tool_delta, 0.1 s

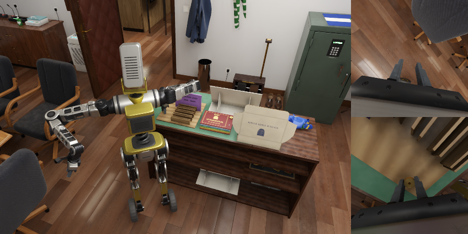R -133 1322 1714, 0 100 1, 52 0 -85, 26. L -680 1199 967, -46 89 -8, -33 -9 94, 33. Base. Camera 2170, -2 63 78, 100 2 0

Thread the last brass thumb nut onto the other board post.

R511511473499500500475 L500500500 B500500500
